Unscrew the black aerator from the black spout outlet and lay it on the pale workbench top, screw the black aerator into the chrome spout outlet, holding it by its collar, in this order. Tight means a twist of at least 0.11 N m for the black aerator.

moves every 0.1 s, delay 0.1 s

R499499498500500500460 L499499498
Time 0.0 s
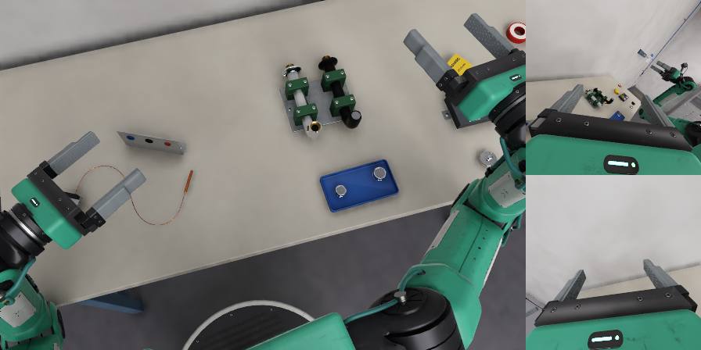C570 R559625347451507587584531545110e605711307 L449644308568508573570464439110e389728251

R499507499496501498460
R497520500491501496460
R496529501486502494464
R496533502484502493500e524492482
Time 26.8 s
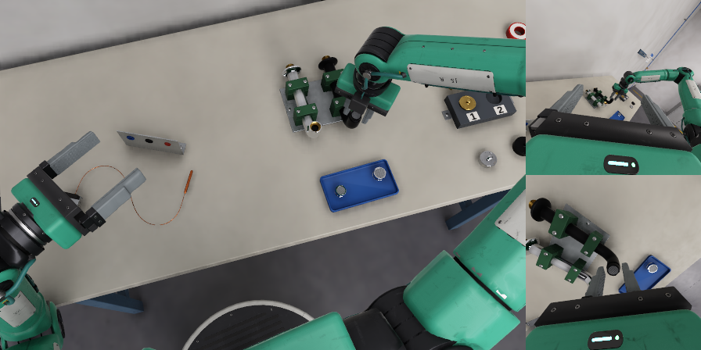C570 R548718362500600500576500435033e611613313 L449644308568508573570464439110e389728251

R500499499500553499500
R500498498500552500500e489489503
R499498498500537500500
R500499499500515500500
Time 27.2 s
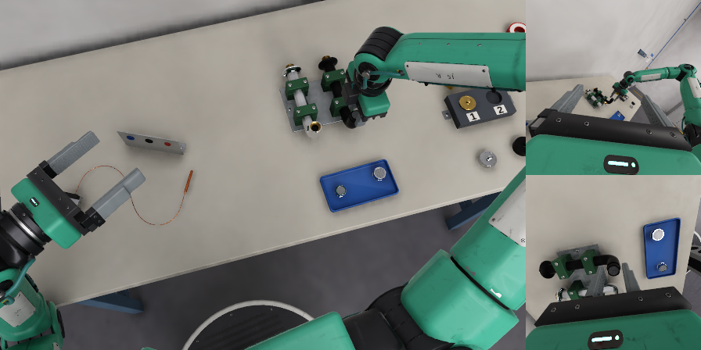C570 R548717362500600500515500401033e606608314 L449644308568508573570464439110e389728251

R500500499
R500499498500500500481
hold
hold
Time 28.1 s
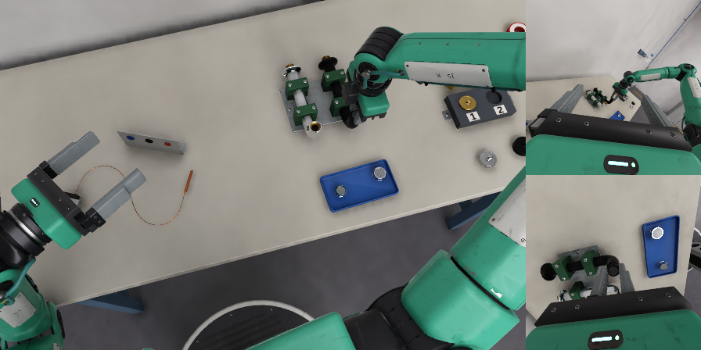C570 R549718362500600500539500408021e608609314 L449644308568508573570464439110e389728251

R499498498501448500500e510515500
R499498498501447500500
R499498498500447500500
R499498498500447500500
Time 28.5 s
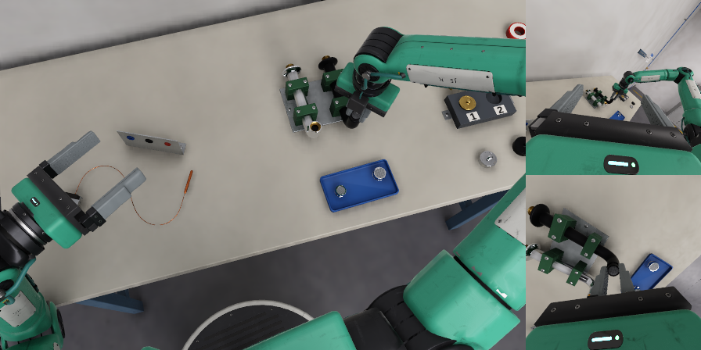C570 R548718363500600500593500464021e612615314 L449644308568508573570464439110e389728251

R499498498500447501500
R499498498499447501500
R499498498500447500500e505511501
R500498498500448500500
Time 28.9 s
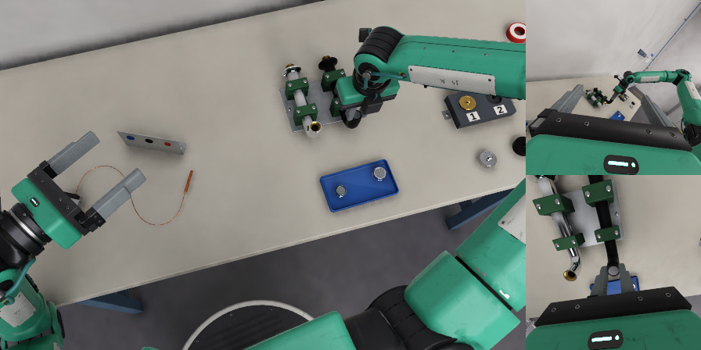C570 R548718363500600500590500543021e614619313 L449644308568508573570464439110e389728251

R500498498500448500500
R500498498500447500500
R500497498500447500500
R500497498500447500500e502507501
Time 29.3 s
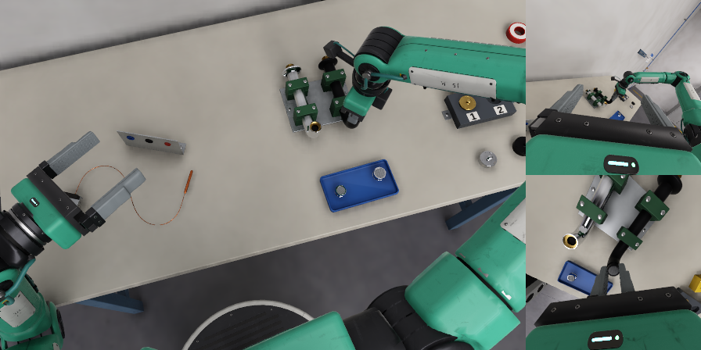C570 R548717362500600500532500595021e616622313 L449644308568508573570464439110e389728250

R500497498500447500500
R500497499500447500500
R500497499500447500500
R500497499500447500500e501506501
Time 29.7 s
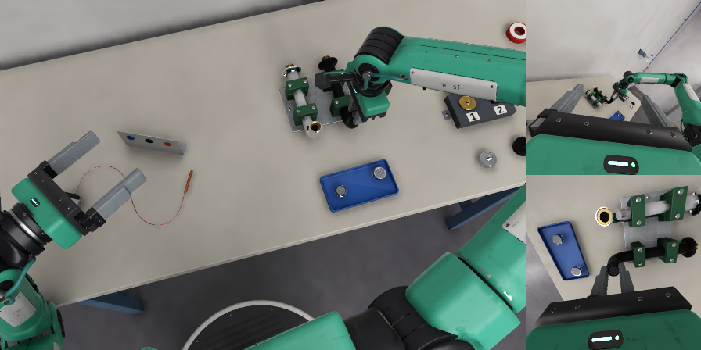C570 R548717362500600500454500589021e617624313 L449644308568508573570464439110e389728251

R500497499500448500500
R500497499500448500500
R500497500500447500500
R499497500500447500500
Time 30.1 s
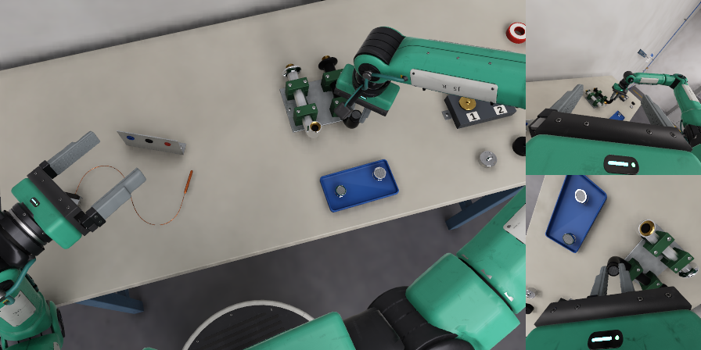C570 R548717362500600499404500528021e618626313 L449644308568508573570464439110e389728251

R499496500501447500500e501505501
R499496500501447501500
R499496500500448501500
R499497499501463500500
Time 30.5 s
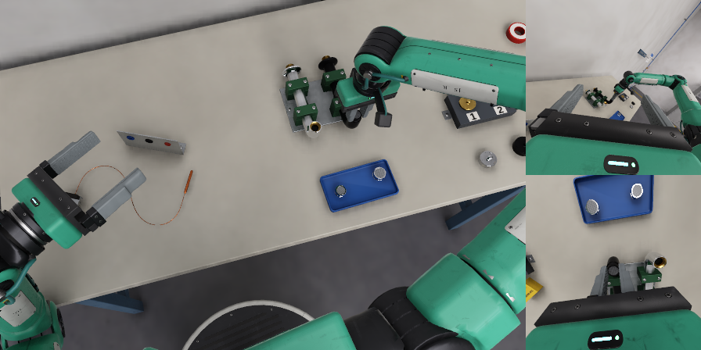C570 R549717362500600499413500451021e619628312 L449644308568508573570464439110e389728251

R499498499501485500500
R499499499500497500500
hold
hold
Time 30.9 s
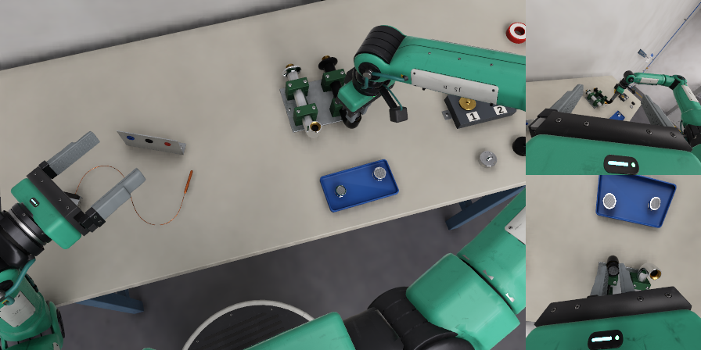C570 R548717362500600500421500439021e619628312 L449644308568508573570464439110e389728251

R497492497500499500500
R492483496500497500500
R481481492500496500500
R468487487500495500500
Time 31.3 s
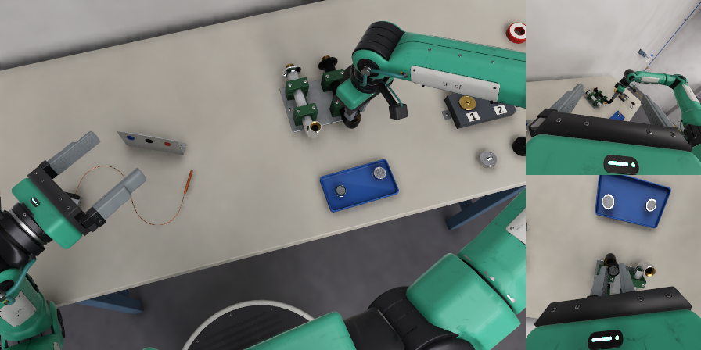C570 R544712361500600500423500436022e617625313 L450644308568508573570464439110e389728251

R458493484500494500500e472483520
R453498482500493500500e466485524
R452501482500492500500e461486525
R451502481500492500500e458487524
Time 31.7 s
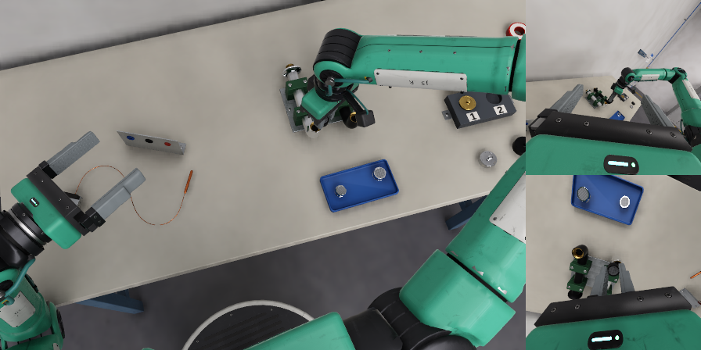C570 R525711354501600500430501428021e603618323 L449644308568508573570464439110e389728250

R453507482500493501500
R457516483500493501500
R470529488500493501500
R485540493500493501500
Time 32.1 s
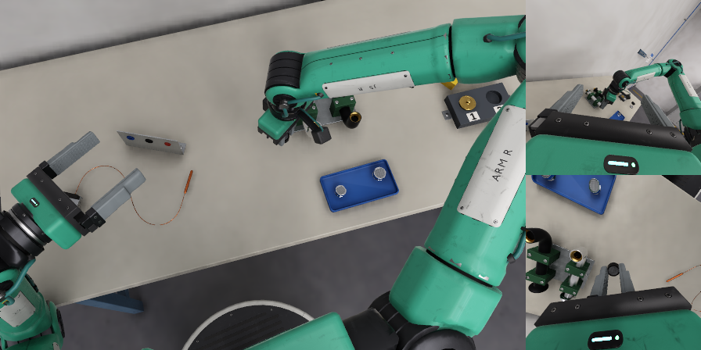C570 R507718348501600500439500421021e585616332 L449644308568508573570464439110e389728251

R496542497500493501500
R500537499500494500500
R501528499500496500500
R501520499501497500500e495515507
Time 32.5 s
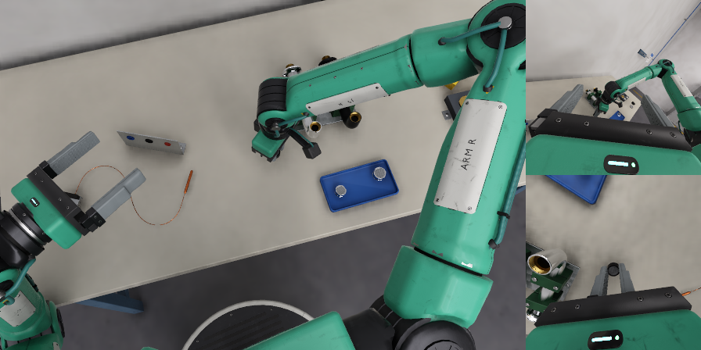C570 R505735347501600499446500416021e578623337 L449644308568508573570464439110e389728251

R500512499e498509504
R500506499
R500502499
hold
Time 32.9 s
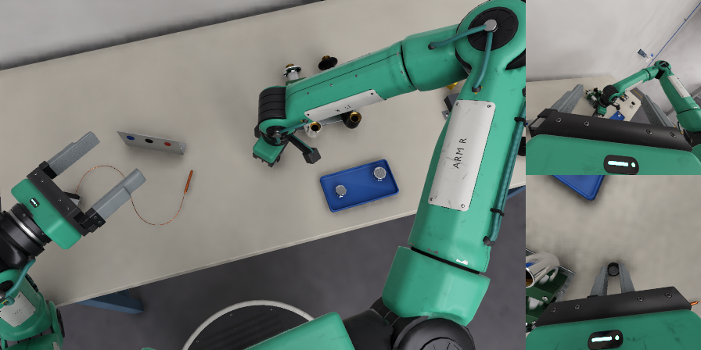C570 R505738347501600500447501415021e577626338 L449644308568508573570464439110e389728251

hold
R500500499500500500523
hold
hold
hold
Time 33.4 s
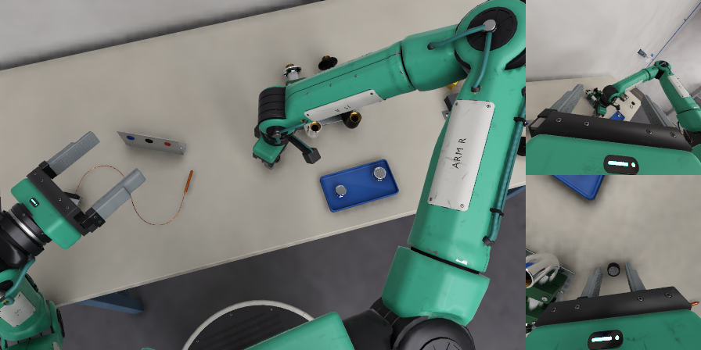C570 R506739347501600500447501415044e577626339 L449644308568508573570464439110e389728251

R500497498
R500489499
R500481499
R500476499
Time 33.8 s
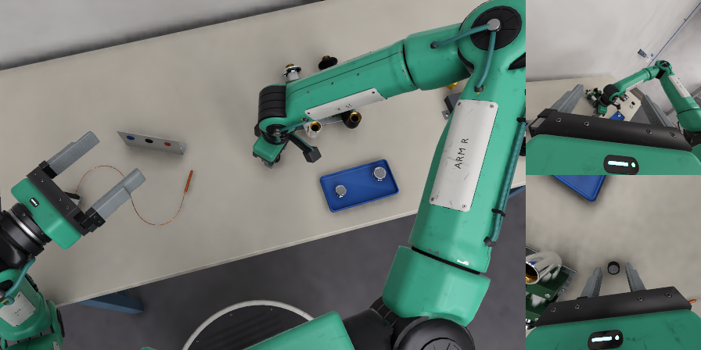C570 R506734347500600500447500415044e579623337 L449644308568508573570464439110e389728251

R500475499
R500478499
R500484499
R500492499
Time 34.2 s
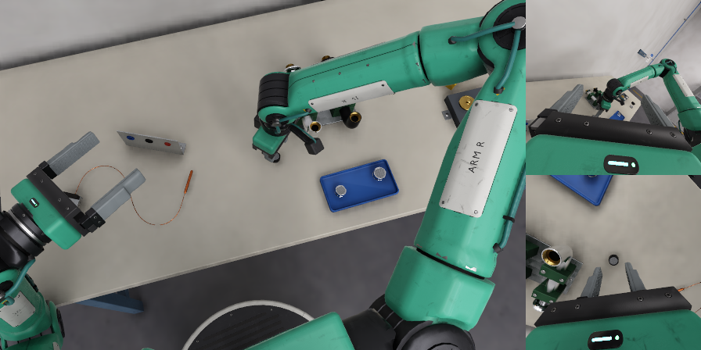C570 R506726347500600500447500415044e581619335 L449644308568508573570464439110e389728251

hold
R500499499
hold
R499502499
R499510499
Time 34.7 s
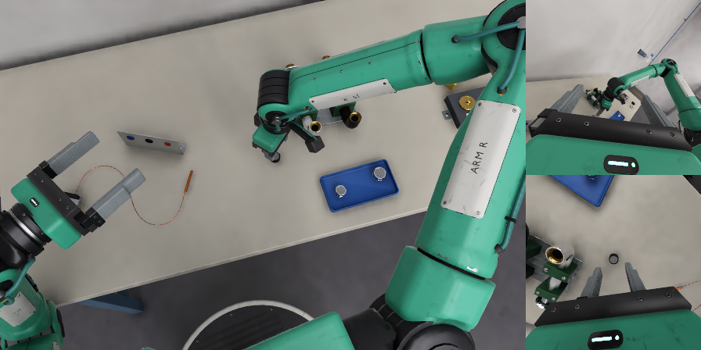C570 R505725347500600500447500415044e581619335 L449644308568508573570464439110e389728251

R500519499
R500524499500500501500
R499524499
R499518499
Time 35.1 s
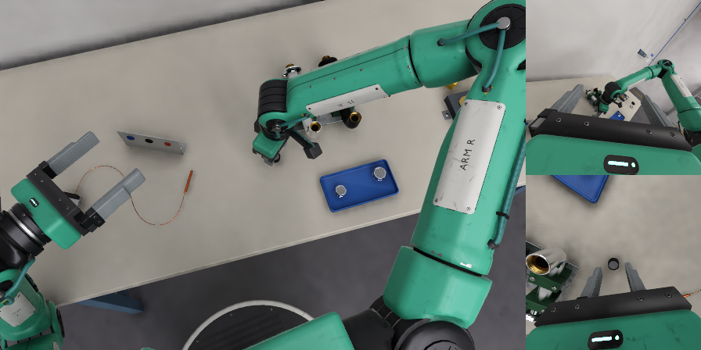C570 R505735347500600500447500415044e578623338 L449644308568508573570464439110e389728251

R500511499500500500500
R500505499
hold
hold
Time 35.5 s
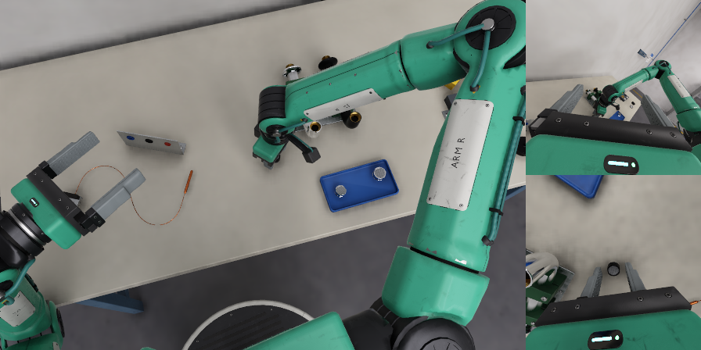C570 R505739347500600500447500415044e577625339 L449644308568508573570464439110e389728251

R500499499500500500470
hold
hold
hold
hold
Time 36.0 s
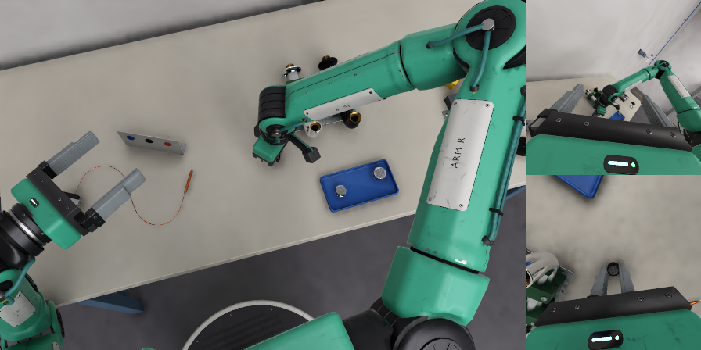C570 R505739347500600500447500415021e577625339 L449644308568508573570464439110e389728251

R500491499500501500500
R500480499500502500490
R500470499500503500500e510489493
R500462499500505500500e511487491
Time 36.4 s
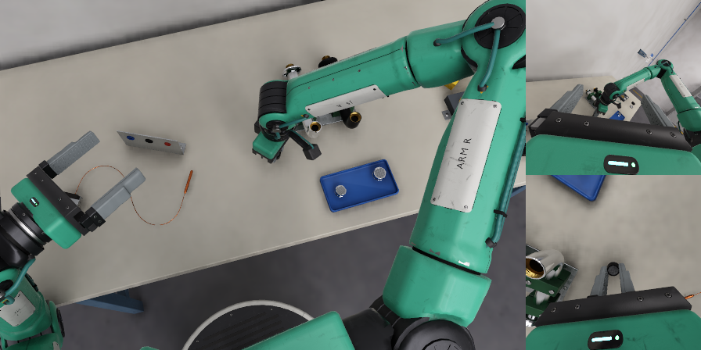C570 R505731347500600500445500417021e580622336 L449644308568508573570464439110e389728251

R502456500500506500500e513483488
R506453502500506500500e517481485
R518462507500506499500e525490484
R532478513500506499500e532500483
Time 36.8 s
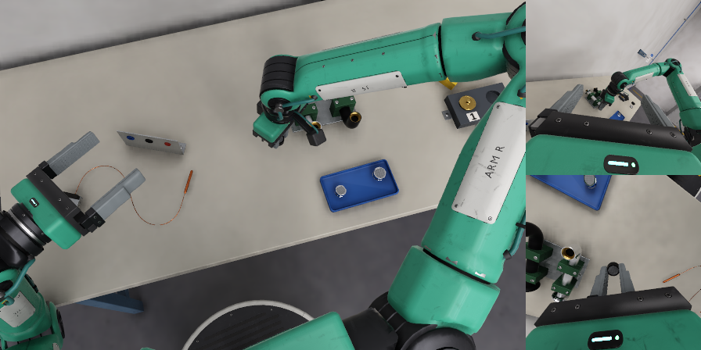C570 R509713349500600500437500422021e589615329 L449644308568508573570464439110e389728251

R537491516500506500500
R534498514500505500500
R526501510500503499500
R518501507501502499500
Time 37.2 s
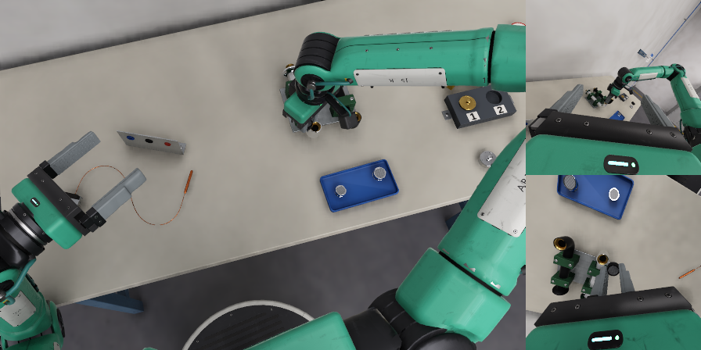C570 R524711355499600499432499427021e602617323 L450644308568508573570464439110e389728251

R510501504
hold
R500499499
hold
hold
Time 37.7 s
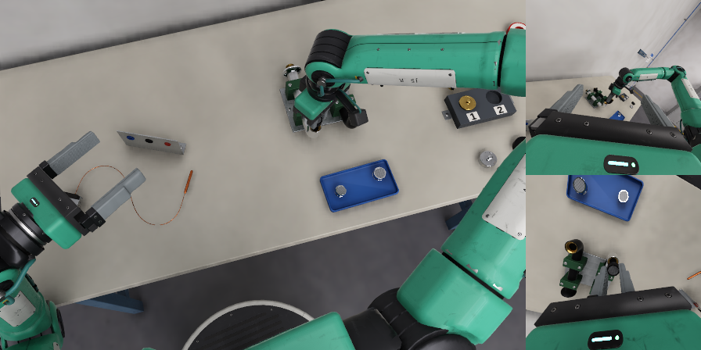C570 R526712357500600500431500428021e604618322 L449644308568508573570464439110e389728251

R500502498
R501506498
R501509499
R500509499
R500507499
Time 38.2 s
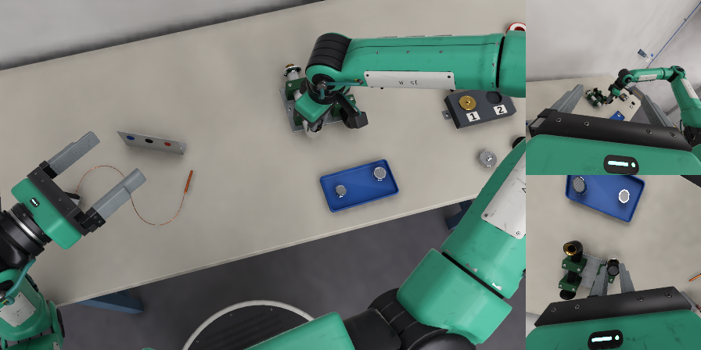C570 R527715357500600500431500428021e603619323 L449644308568508573570464439110e389728251

R500504499
R499502498
R499502498
hold
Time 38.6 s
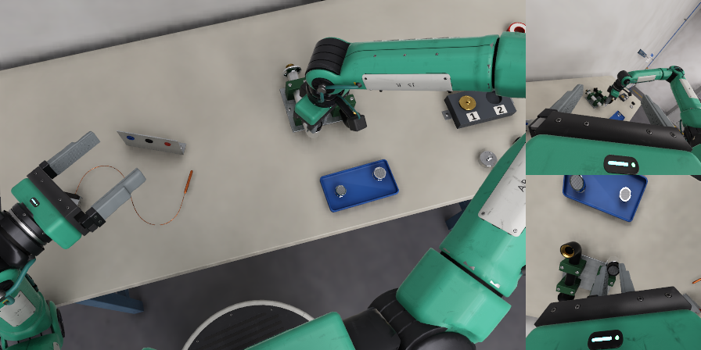C570 R527717357500600500431500428021e603620324 L449644308568508573570464439110e389728251

hold
hold
R500499499500522500500
R500499499500544500500e498497501
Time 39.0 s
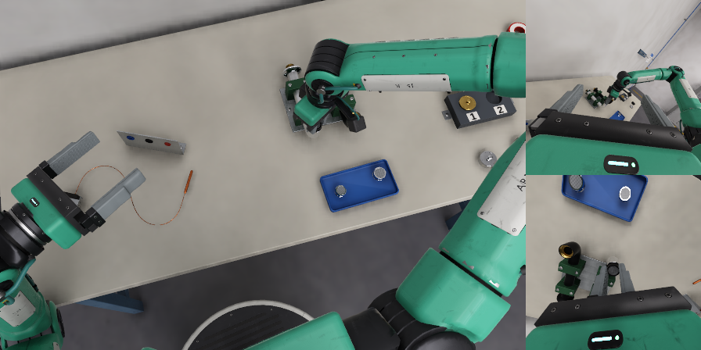C570 R527718357500600500428500431021e602619324 L449644308568508573570464439110e389728251

R500499499500551500500
R500499499500552500500
R500499499500552500500
R501499499500551500500e497495500
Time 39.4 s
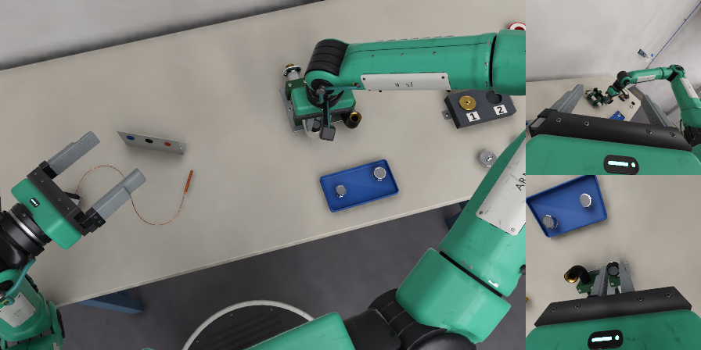C570 R527718357500600500400500501021e600617324 L449644308568508573570464439110e389728251

R501499499500551500500
R501499499500552500500
R501499499500552500500
R501499499500551499500e493493501
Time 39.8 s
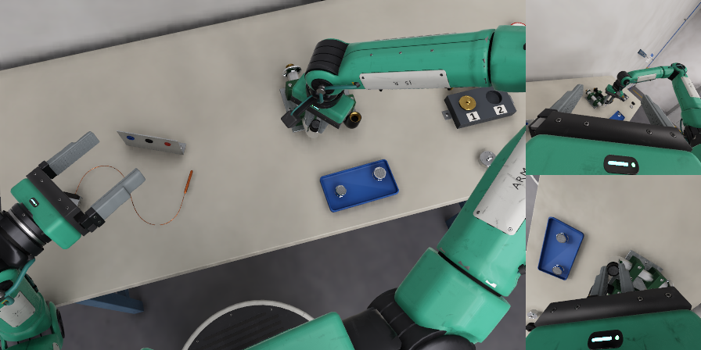C570 R526718357499600500430500572021e598613323 L449644308568508573570464439110e389728251

R501499499500551499500
R502499499500552499500
R502499499500552499500
R502499499500551499500
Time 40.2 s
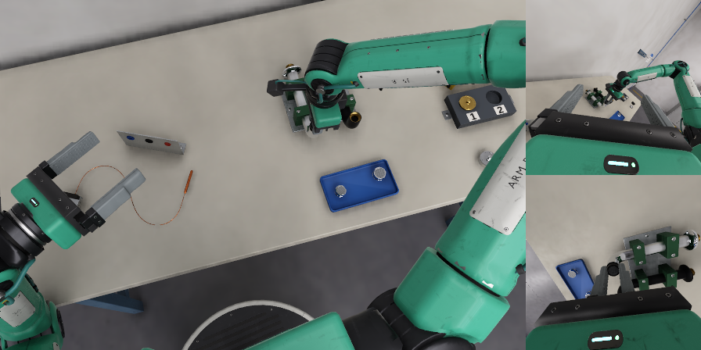C570 R526718357499600500501500600021e595609323 L449644308568508573570464439110e389728251

R502499499500551499500
R502500499500552499500e489490501
R502500499500552499500e498501502
R502500498500551499500
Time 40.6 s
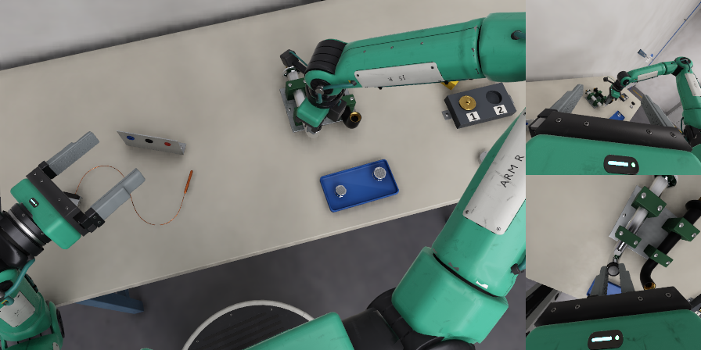C570 R526718357500600500572500570021e592606323 L449644308568508573570464439110e389728251

R502500498500551500500e495497501
R502500498499551499500e500503502
R502500498499552499500e498501502
R502500498500549500500e501504502
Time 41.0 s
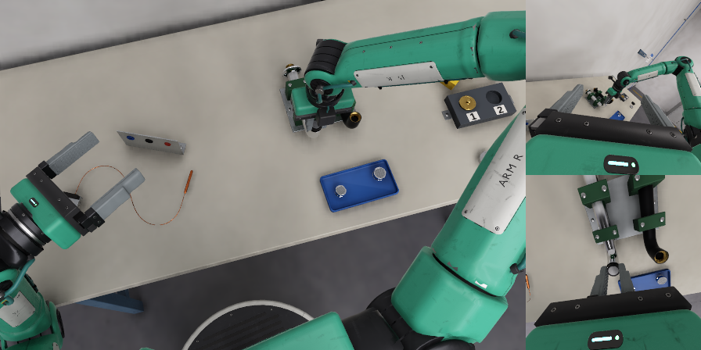C570 R526718357500600500600500499021e591605323 L449644308568508573570464439110e389728251

R502500498500537499500e502506503
R502500498500524499500
R501500498500518500500
R501500498499517500500
